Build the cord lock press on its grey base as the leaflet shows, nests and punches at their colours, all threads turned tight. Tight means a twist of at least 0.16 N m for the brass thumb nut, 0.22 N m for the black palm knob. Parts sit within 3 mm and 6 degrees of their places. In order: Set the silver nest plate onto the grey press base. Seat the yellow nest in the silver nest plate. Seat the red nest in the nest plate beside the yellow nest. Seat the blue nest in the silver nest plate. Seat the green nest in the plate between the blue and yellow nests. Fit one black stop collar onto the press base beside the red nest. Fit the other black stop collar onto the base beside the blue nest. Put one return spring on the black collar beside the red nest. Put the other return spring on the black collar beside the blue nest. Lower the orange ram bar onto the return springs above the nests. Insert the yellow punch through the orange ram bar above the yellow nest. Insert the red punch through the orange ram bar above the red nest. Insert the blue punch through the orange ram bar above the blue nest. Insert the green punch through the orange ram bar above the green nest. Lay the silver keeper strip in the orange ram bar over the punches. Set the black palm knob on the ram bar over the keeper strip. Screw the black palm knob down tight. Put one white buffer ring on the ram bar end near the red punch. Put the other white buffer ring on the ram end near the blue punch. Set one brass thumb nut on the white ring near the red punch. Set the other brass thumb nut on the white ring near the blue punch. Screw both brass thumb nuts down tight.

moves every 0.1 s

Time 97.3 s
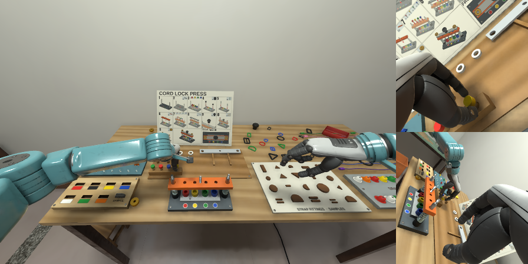C536 R567575310465593514415462536025t515519624i515575625m506544574e635546233 L476611343501600500501500400010t515471624i515437626m507456574e408560290 E500535

L500502500t500496500i501506500
Lt500496500i501506500
Lt499500500i500502500
Lt500496499i500505498m500500499
Lt500492497i501509496m500500497
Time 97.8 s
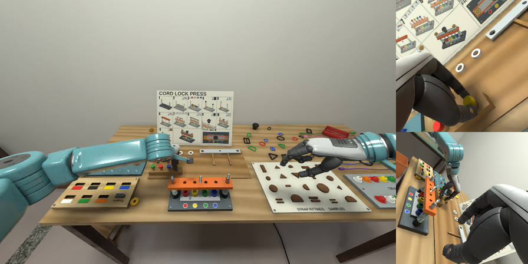C536 R567575310465593514415462536025t515519624i515575625m506544574e635546233 L476612343501600500501500400006t515469624i516441626m507456573e408561290 E500535

Lt501491497i502509496
Lt501490497i501509497m500500497
Lm500500497
Lm500500497
L500499500t501491498m500500497
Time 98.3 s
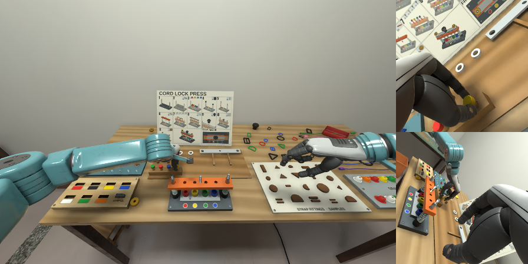C536 R567575310465593514415462536025t515519624i515575625m506544574e635546233 L476612343501600500501500400005t515469624i516442625m507456569e408561290 E500535

L500496500
L500491500m500500497
L500487500
L500485500
L501482500m500500497
